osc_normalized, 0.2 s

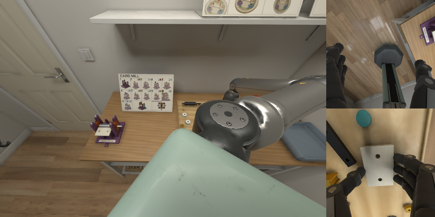R 57 -700 34, -1 0 -100, -54 84 1, 52, tips 0 -38 145, 23 31 147, 0 32 146, -23 31 146. L 594 191 373, 0 0 -100, 0 -100 0, 126, tips 0 76 145, 23 -74 147, 0 -74 147, -23 -74 147. Base. Head -54 48. Camera 99 -66 702, 39 -54 -75, -81 -59 0

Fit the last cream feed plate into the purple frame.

[0.035, 0.036, 0.123, 0.000, 0.000, 0.000, 0.42, 0.000, 0.000, 0.000, 0.000, 0.000, 0.000, 0.000, 0.000, 0.000, 0.000, 0.000, 0.000, 0.000, 0.000, 0.000, 0.000, 0.000, 0.000, -1.00, 0.000, 0.000, 0.000, 0.000, 0.000, 0.000, 0.000, 0.000, 0.000, 0.000, 0.000, 0.000, 0.000, 0.000, 0.000, 0.000, 0.000]
